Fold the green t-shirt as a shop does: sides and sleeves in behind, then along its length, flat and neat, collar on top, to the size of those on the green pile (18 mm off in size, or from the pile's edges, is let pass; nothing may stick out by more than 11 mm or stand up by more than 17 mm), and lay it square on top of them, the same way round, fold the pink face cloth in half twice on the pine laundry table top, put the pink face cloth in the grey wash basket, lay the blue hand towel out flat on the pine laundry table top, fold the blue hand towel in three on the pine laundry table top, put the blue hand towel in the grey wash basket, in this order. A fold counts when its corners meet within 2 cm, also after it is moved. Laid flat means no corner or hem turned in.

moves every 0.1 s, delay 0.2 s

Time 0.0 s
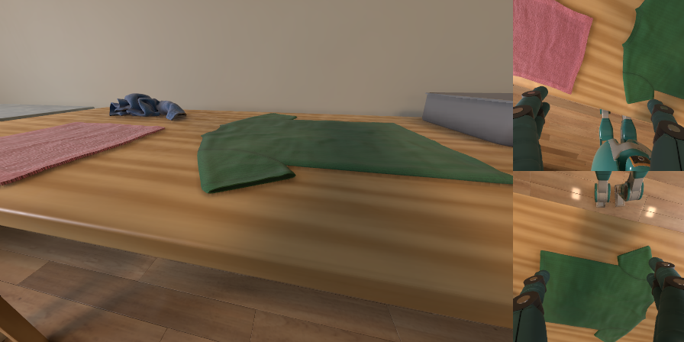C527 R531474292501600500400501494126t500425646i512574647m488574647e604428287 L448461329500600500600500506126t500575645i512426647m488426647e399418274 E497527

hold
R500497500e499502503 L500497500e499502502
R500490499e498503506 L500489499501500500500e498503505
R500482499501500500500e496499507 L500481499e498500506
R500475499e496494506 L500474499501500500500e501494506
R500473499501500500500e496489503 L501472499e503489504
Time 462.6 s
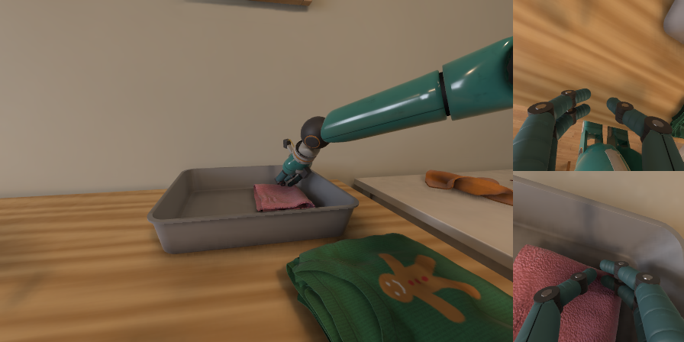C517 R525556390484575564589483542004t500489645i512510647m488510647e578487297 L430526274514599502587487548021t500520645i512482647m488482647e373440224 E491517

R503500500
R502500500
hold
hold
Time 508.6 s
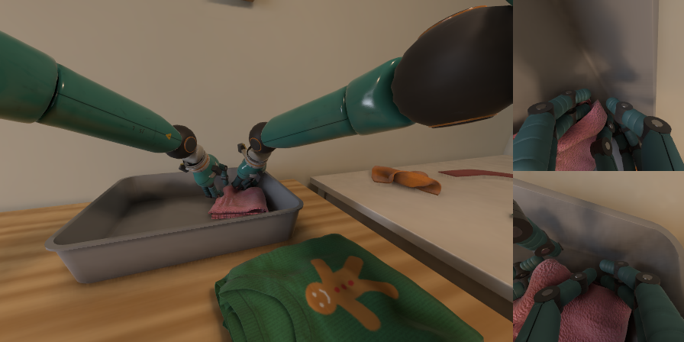C517 R490560389475576560582483555004t500489645i512510647m488510646e546492296 L472557386524571566525430567020t500519646i512482647m488482647e437487281 E491517

hold
L500498500
L498495499
L495495497
L492497494m500499500
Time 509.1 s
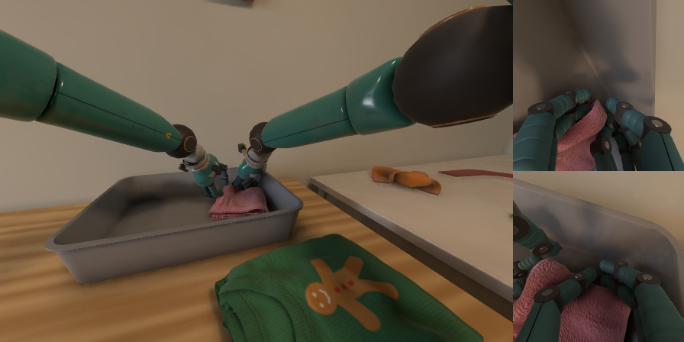C517 R490560389475576560582483555004t500489645i512510647m488510646e546492296 L472555385524571566525430566020t500519646i512482647m488481647e436486281 E491517

L487498492m500501500
L482498490
L481499489
L482499489
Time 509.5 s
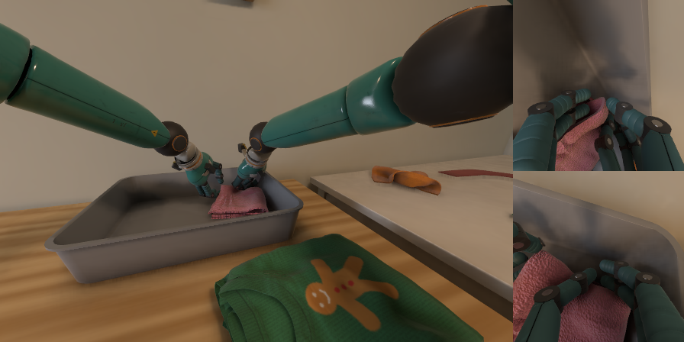C517 R490560389475576560582483555004t500489645i512510647m488510646e546492296 L466555382524571566525429566020t500519646i512482647m488481647e429480281 E491517

L484497490
L486495490
L487491490
L488488489
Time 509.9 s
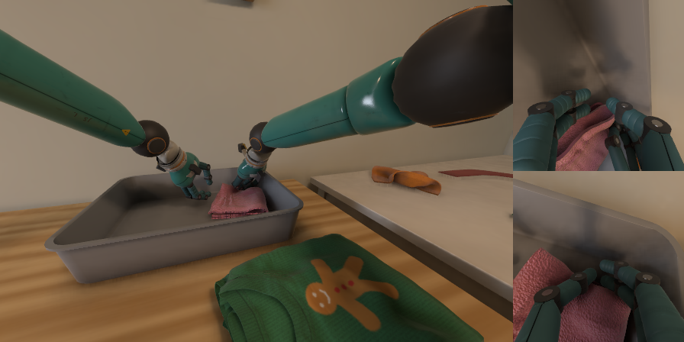C517 R490560389475576560582483555004t500489645i512510647m488510646e546492296 L460553378525571566525429566020t500519646i512482647m488482647e421474279 E491517

L490486489
L492486489e484485493
L492485489
L492485490
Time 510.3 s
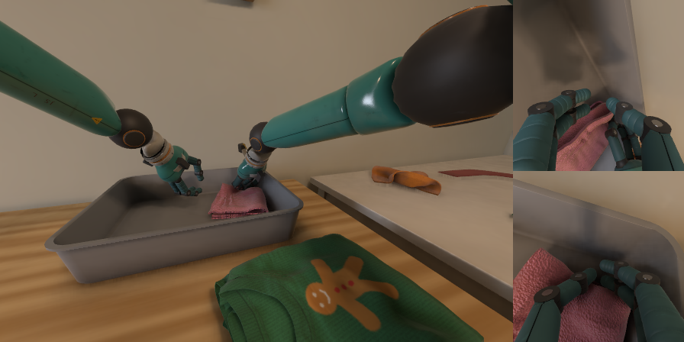C517 R490560389475576560582483555004t500489645i512510647m488510646e546492296 L455547372525571566525429566020t500519646i512482647m488482647e415466277 E491517

L493484490
L494485490
L495486492
L496489493
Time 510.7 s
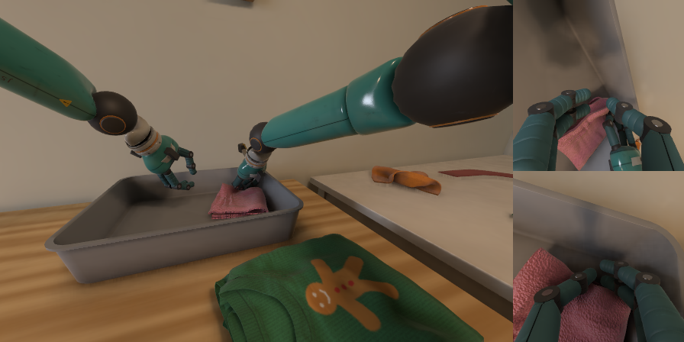C517 R490560389475576560582483555004t500489645i512510647m488510646e546492296 L452540369525570567525429566020t500519646i512482647m488482647e409460273 E491517

L498491495
L499493497
hold
hold
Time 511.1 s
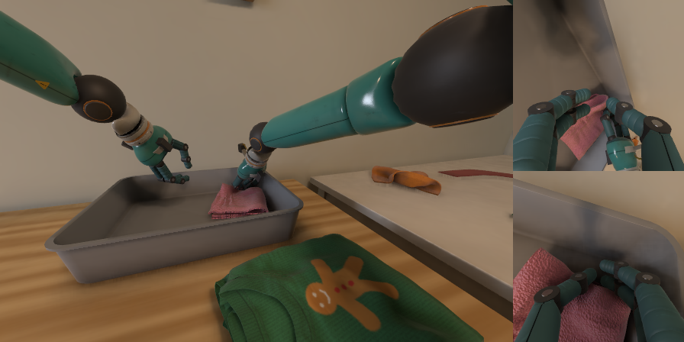C517 R490560389475576560582483555004t500489645i512510647m488510646e546492296 L451536366525571566525429566020t500519646i512482647m488482647e406456271 E491517

hold
R500495500
R500490500
R500484499
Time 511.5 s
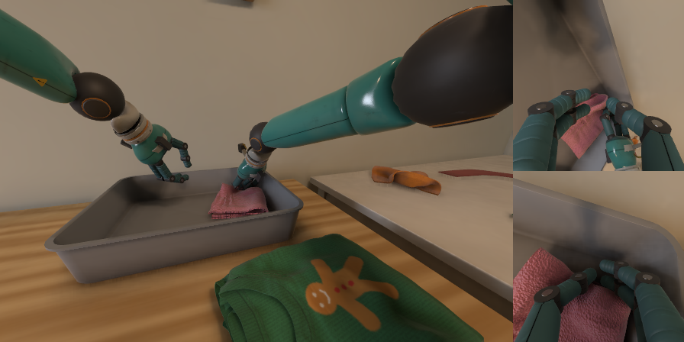C517 R490558390475576560582483555004t500489645i512510647m488510646e546492297 L451536366525571566525429566020t500519646i512482647m488482647e406456271 E491517

R499481496 L500500499
R498479493
R498480489
R499482486
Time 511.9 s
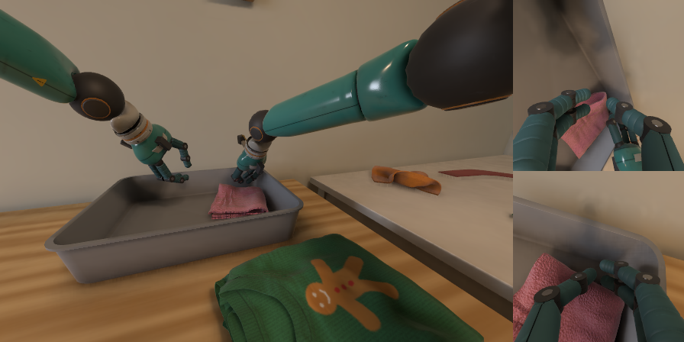C517 R489551388475576561582483555004t500489645i512510647m488510646e552487298 L451536366525571566525429566020t500519646i512482647m488482647e406456271 E491517

R500483486e518483503
R500484485e517484502
R501485483e518486501
R502486481e518488500
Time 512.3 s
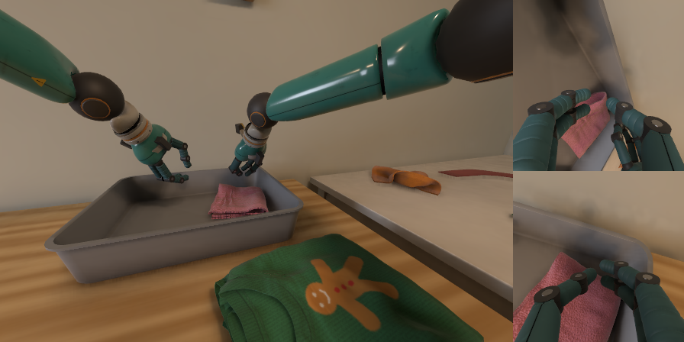C517 R489542381475576561582483555004t500489645i512510647m488510646e560480300 L451536366525571566525429566020t500519646i512482647m488482647e406456271 E491517

R503488481e517489500
R502491484e513492499
R501495489e509495499
R500496495e505497500
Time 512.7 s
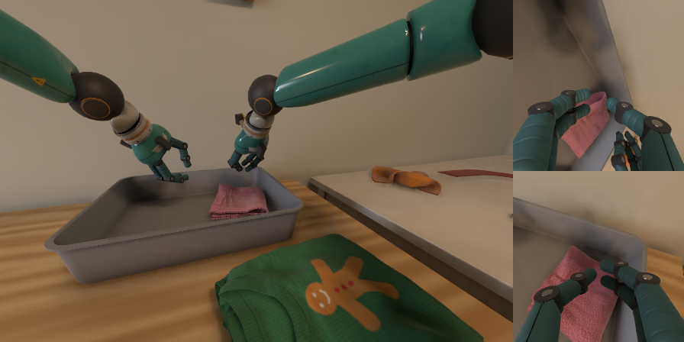C517 R490538373475576561582483555004t500489645i512510647m488510646e567476300 L451536366525571566525429566020t500519646i512482647m488482647e406456271 E491517

Re502499500
hold
hold
R501501500 L500501500500501501500t500502500i500498500m500498500
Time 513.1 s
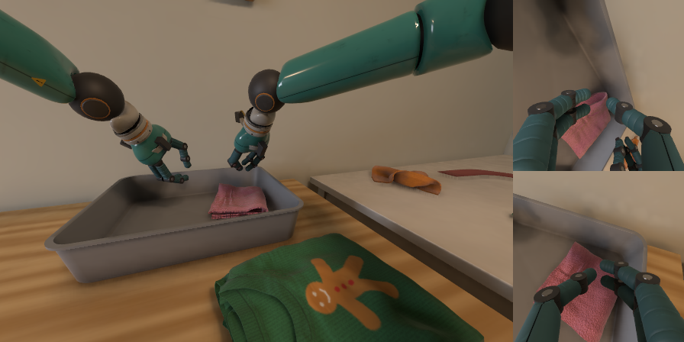C517 R490537373475576561582483555004t500489645i512510647m488510646e568474300 L451536366525571566525429566020t500519646i512482647m488482647e405456271 E491517

L500501499501503502500
L500500499501505502500
L500500498501506503500
L501500497502508504500
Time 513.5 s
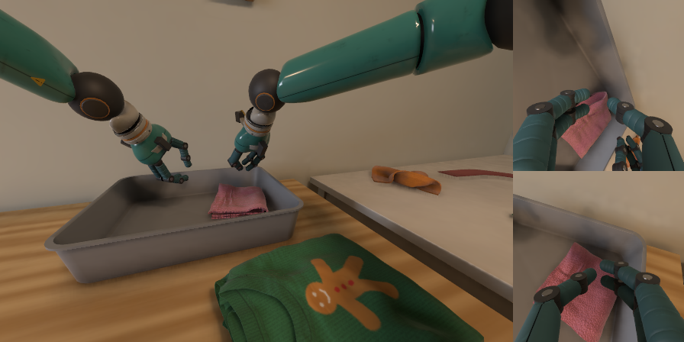C517 R491537373475576561582483555004t500489645i512510647m488510646e568474300 L451536366526571566529429564023t500521646i512480647m488480647e406456271 E491517

L501500497503510505500e495503497
L501500497503511505500
L501501496503513506500
L502503495503514507500
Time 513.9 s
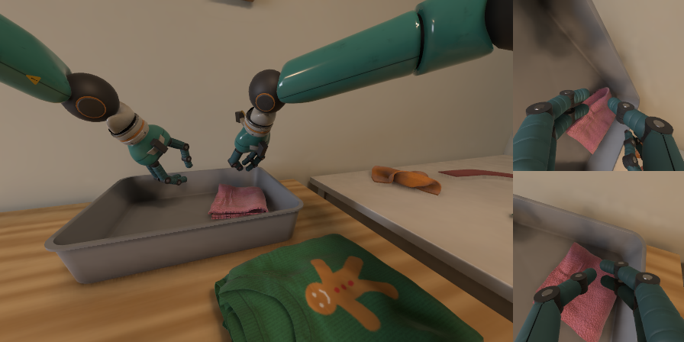C517 R491537373475576561582483555004t500489645i512510647m488510646e568475300 L451536364531570564545430555024t500521646i512480647m488480647e404456270 E491517

L502501496503515508500
L501501495504516508500
L501502495504516508500
L502502496504516508500
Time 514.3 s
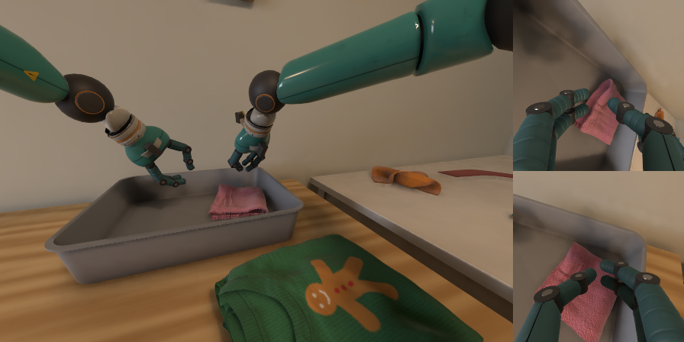C517 R491537372475576561582483555004t500489645i512510647m488510646e568475300 L452537363536571561562433541024t500521646i512480647m488480647e400461268 E491517

L503502496504517508500
L503503496504517508500
L502502496504516508500
L502502496504516508500
